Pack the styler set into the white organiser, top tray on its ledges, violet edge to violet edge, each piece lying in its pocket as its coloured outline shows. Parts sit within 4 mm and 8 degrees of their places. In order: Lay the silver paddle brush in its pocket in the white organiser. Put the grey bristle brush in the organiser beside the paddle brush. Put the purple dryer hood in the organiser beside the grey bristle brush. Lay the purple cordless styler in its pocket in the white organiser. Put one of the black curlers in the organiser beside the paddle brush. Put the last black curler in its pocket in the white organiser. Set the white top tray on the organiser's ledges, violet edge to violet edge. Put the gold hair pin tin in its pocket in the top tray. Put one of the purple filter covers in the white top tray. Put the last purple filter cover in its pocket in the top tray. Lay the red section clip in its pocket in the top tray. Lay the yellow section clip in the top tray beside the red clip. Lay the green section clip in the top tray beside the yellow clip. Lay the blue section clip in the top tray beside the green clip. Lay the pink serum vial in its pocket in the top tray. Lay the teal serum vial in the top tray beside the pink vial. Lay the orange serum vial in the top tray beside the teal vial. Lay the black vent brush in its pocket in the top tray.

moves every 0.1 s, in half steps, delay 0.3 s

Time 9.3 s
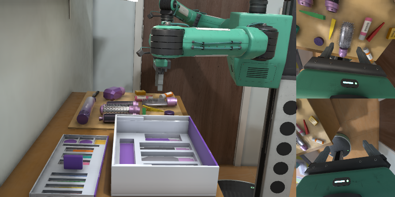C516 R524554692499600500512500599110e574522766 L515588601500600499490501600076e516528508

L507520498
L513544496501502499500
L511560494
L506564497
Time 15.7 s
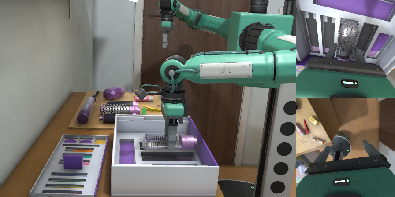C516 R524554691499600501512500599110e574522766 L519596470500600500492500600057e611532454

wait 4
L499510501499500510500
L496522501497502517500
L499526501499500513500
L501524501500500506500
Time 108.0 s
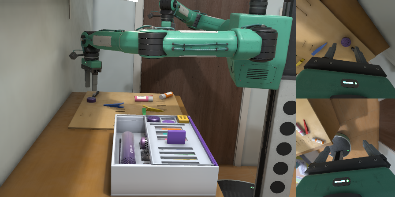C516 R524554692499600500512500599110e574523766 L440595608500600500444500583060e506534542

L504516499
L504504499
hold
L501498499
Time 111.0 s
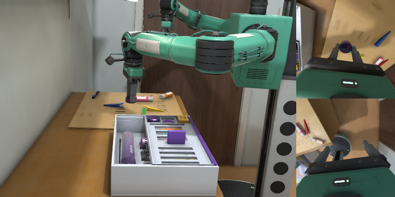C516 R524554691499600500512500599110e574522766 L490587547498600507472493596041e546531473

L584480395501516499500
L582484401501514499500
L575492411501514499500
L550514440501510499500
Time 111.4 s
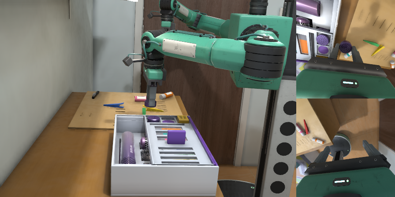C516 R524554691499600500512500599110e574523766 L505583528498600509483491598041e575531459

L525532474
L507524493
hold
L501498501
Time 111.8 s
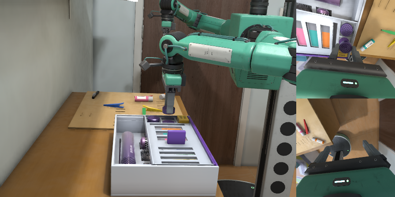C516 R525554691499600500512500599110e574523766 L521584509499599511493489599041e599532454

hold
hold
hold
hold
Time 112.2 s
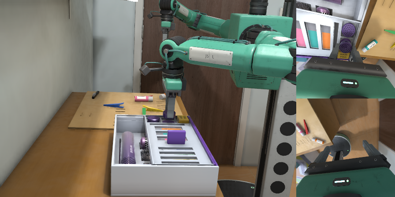C516 R524554691499600500512500599110e574523766 L521586508500599511493489599041e601532454

L501498504
hold
hold
hold
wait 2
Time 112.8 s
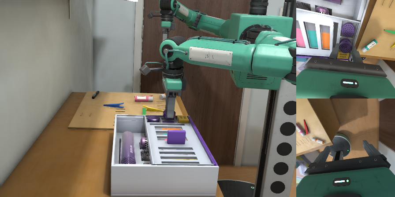C516 R524554691499600500512500599110e574523766 L521586509500599511493489599041e600532454

hold
L501506501
L503516500
L503518500
L503516500
L501510501
hold
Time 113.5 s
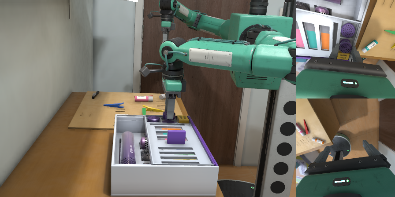C516 R524554691499600500512500599110e574523766 L521588509500599511493489599041e600532454

hold
hold
L503498500500500500510
L503498500500500500505
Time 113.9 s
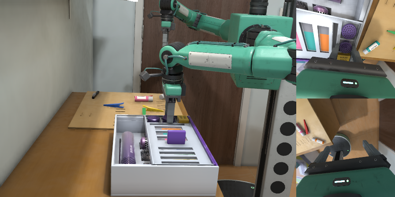C516 R524554691499600500512500599110e574523766 L521591509500599511492489599041e600532454

hold
L501498501
L501492501
L503484500
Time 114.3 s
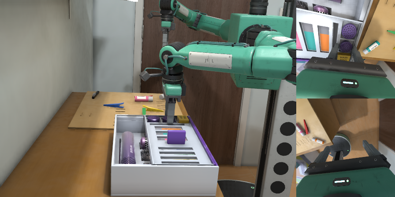C516 R524554691499600500512500599110e574523766 L521591509500599511492489599046e600532454

L500476508
L499474524500502500500
L494478555499506501500
L488488591497510500500
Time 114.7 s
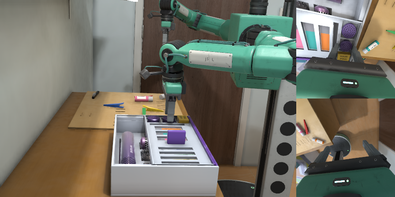C516 R524554691499600500512500599110e574523766 L521589509500599511492489599046e601532454

L485498616497512500500
L484504626497512500500e375494529
Re500496500 L487504629497514500500e366490541
L487504629499514501500e364492558
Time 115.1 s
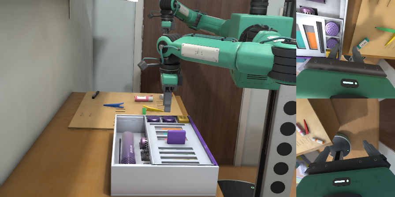C516 R524554691499600501512500599110e574523766 L519585523500600509498491600046e590532455

L487504629499514501500e366496568
L486504630497514500500
L485506628497512500500
L485506628499512501500
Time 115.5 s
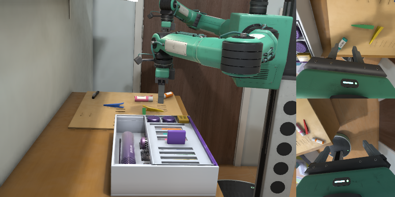C516 R524554691499600501512500599110e574522766 L515587551501600506508493599046e562530464

L485506628499514501500e395498607
L485504628499514501500e403496621
L484504626499514501500e416500625
L484506626499514501500e428504630
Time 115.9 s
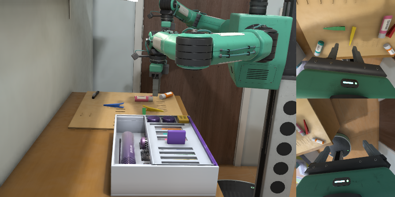C516 R524554692499600500512500599110e574522766 L512588580501600504518496598046e534530484

L485506622497512503500e440502628
L487504618497512503500e453506621
L489504601500510503500e468504602
L490502571501508501500
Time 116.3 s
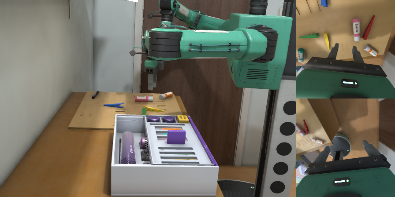C516 R524554692499600500512500599110e574523766 L508590608501600501528499596046e515530511

L494500538
L499500513
hold
hold
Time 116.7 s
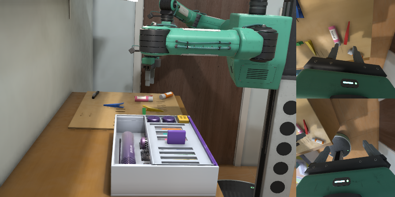C516 R524554692499600500512500599110e574522766 L505591627500600500535500594046e507530533

hold
hold
hold
L501498496
L501498493
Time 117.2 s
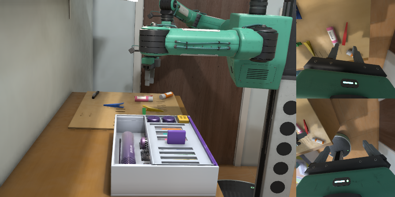C516 R524554692499600500512500599110e574522766 L505591628500600500535500594046e507530535

L501498496
hold
hold
L494516494499500501479
L487538493
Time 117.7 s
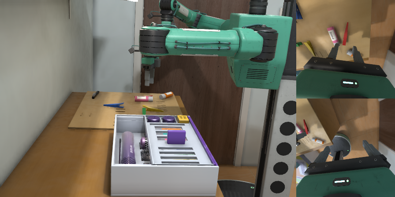C516 R524554692499600500512500599110e574522766 L505591628500600500535500594046e507531535

L491554495
L497558497
L503548497
L503532497
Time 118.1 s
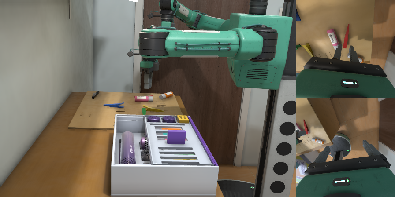C516 R524554692499600500512500599110e574522766 L503597627500600500535500594025e507533535

L501516499
L501504499
hold
hold
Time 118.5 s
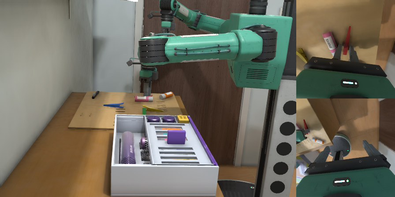C516 R524554692499600500512500599110e574522766 L503606627500600500535500594025e507539535

hold
L501498499500500500486
hold
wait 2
L501486499e499488501
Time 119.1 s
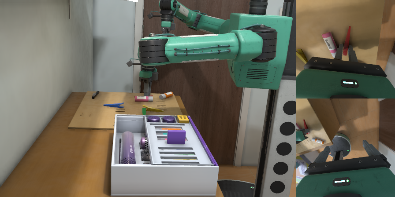C516 R524554692499600500512500599110e574522766 L503606627500600500535500594013e507539535

L501464499500500500497e499476499
L504446479500498500506e502468480
L510440443500496500500
L514448408500494500500
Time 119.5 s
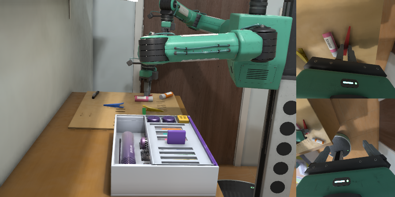C516 R524554692499600500512500599110e574523766 L503606627500600500535500594013e507538535

L516464385497492500500
L517480375496492499500
L517484372497492500500e556488387
L517484372497492500500e566486388
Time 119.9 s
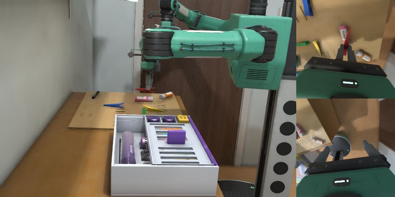C516 R524554692499600500512500599110e574523766 L505593613499600500531501595013e510531523

L519482371497492500500e577488388
L520484372496492499500
L519482371494492500500
L517484372496492501500
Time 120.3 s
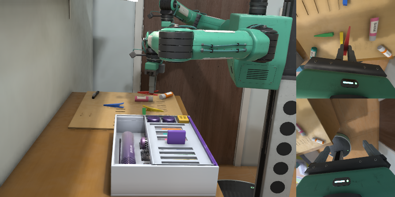C516 R524554692499600500512500599110e574523766 L509590585499600498526502597013e522529498

L517484372497492500500
L517484372496492499500e613498423
L517482372494492500500
L519482374496492501500
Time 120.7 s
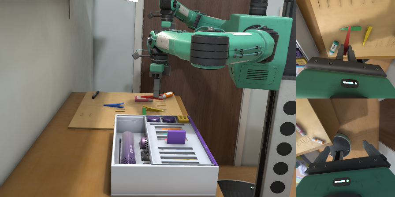C516 R524554692499600500512500599110e574523766 L512586558499600496520505598013e543528476

L519484374497490500500
L519484374496490499500
L519484374494492500500e606516477
L519482374496492501500e599516484
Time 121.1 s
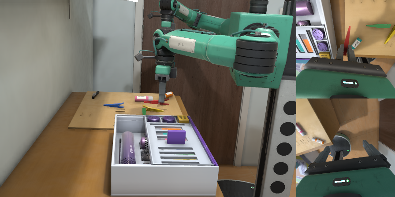C516 R524554691499600500512500599110e574522766 L516583530499600494514506599013e570529460

L517482375497492500500e590514493
L517482375496492499500e578516497
L517482375494492500500
L517482372494492500500
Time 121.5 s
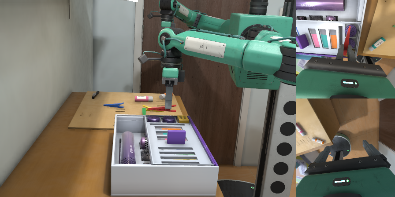C516 R524554691499600500512500599110e574523766 L520579502499600492507508599013e595532455

L519484374494492500500
L517494375496492501500
L517508378497492500500e530506504
L518524381496492499500e523504502
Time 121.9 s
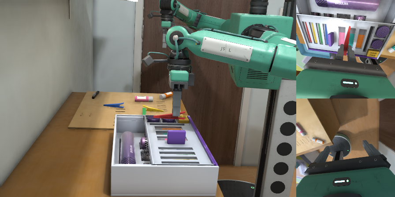C516 R524554691499600500512500599110e574522766 L523576478500599490502510599013e611535454

L515542392494492500500e517500503
L512544412e507500501
L509532439497496500500e500498500
L506518465e500500500
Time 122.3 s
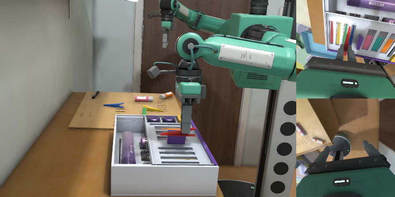C516 R524554691499600500512500599110e574523766 L528580447501599488495512599013e619535455

L501506487
L500500500499500501500
hold
hold
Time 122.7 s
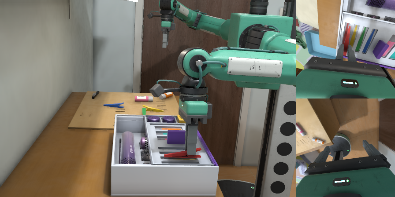C516 R524554691499600500512500599110e574523766 L529586436501599487492513599013e621536455

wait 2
L500496506
hold
L501496504
hold
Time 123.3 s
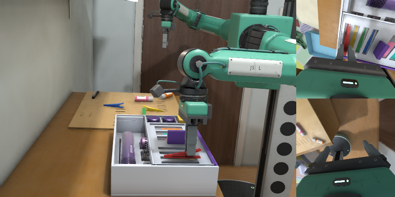C516 R524554691499600500512500599110e574522766 L529587436501599486492514599013e621536455

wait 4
L501498493501500490500
L501500484501498482500
L500506489500498486500
L501512496
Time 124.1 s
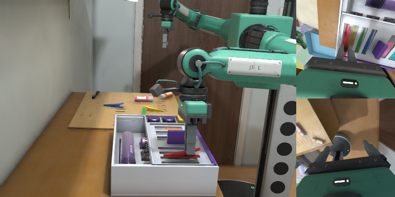C516 R524554691499600500512500599110e574522766 L529586436501599486492514599013e621536455

L500510500
L500504500500500503500
L501506501499500510500
L504510504499500518500
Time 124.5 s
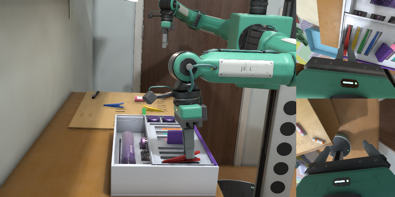C516 R524554691499600501512500599110e574522766 L528588434510599487493514599013e615534455

hold
L504500501500500506500
hold
hold
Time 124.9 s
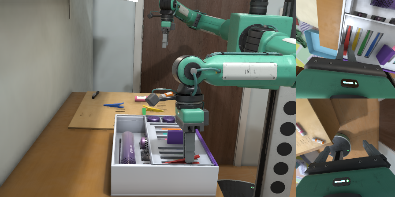C516 R524554691499600500512500599110e574522766 L528591434503599486492514599013e619535455

hold
L501496501500500500510
L501496501500500500504
hold
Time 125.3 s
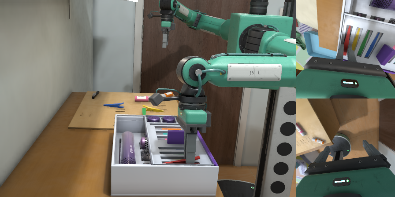C516 R524554691499600500512500599110e574522766 L528591434501599487491514599013e620535455

L503488503
L502478507500502500500
L500468520500510500500
L495460537500522500500
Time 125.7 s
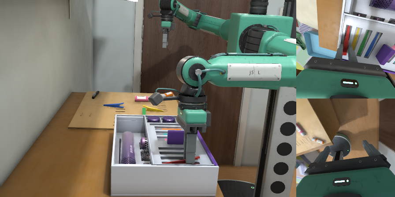C516 R524554691499600500512500599110e574522766 L528591434501599487491513599017e620535455

L489454570501542499500e497508500
L482452602503562500500e493506499
L480464622503576500500e487504499
L480484631504584499500
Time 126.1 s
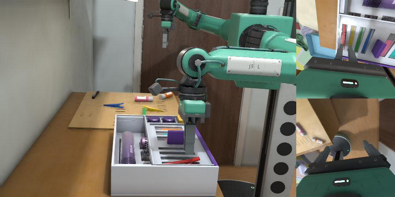C516 R524554691499600501512500599110e574522766 L528585438500599487500513599017e620535455

L479498635506586497500
L479510635504584496500
L480512636503584497500
L481514635503586497500e435494498
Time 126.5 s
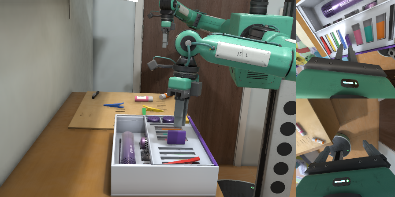C516 R524554691499600500512500599110e574522766 L523578462494599490551512585017e618536455

L481514635503586497500e422496500
L481512635503584497500
L483512633501584496500
L481512632501584496500
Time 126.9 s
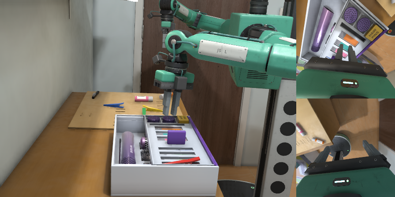C516 R524554691499600501512500599110e574522766 L519580491492600496592509537017e607533454

L481514632501584496500
L483514630500584497500e373488539
L483512630500584497500e369488549
L481512632499584499500e364486566
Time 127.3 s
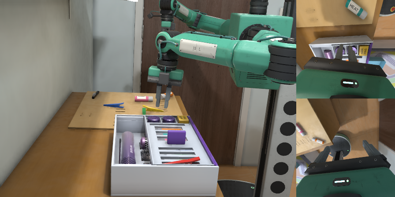C516 R524554691499600501512500599110e574522766 L514583520494600501596506474017e585531456

L483514630499584499500
L484512629499584499500
L484510623499580499500
L484512615497574500500
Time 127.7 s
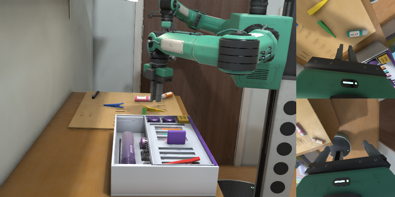C516 R524554691499600501512500599110e574523766 L510587549498600502561503421017e556528467

L489508589499558501500
L493504560500540500500
L496502527501520501500
L500500506
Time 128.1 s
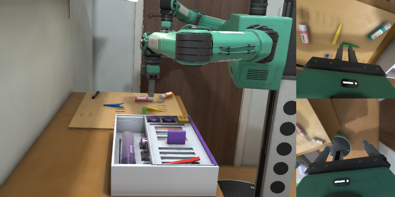C516 R524554692499600500512500599110e574523766 L506590576500600500505500400017e531528487

hold
hold
hold
hold
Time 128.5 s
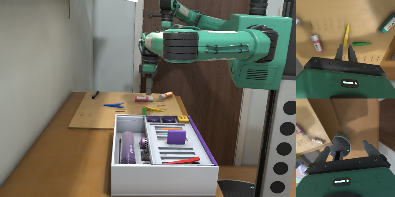C516 R524554692499600500512500599110e574523766 L505591584500600500485500401017e525529494

hold
L501498496e499494504
hold
hold
hold
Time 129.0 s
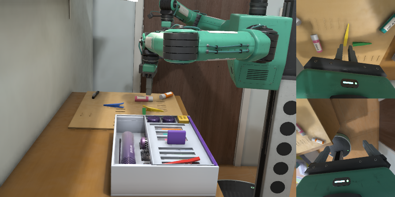C516 R524554692499600500512500599110e574523766 L505591584500600500486500401017e525529494

hold
L501520501500500500515
L500542503
L500556500
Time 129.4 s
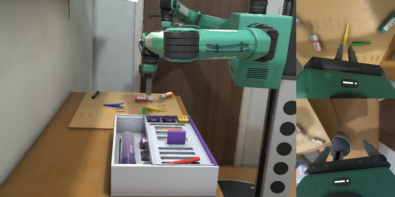C516 R524554692499600500512500599110e574522766 L505591584500600500486500401017e526528494

L501558499
L503550500
L503534500
L501516499
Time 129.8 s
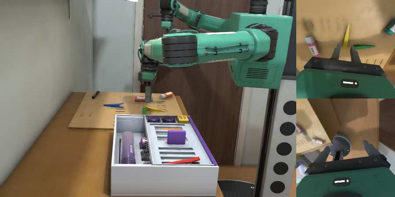C516 R524554692499600500512500599110e574522766 L504600584500600500486500401032e525532494

L501504499
hold
hold
hold
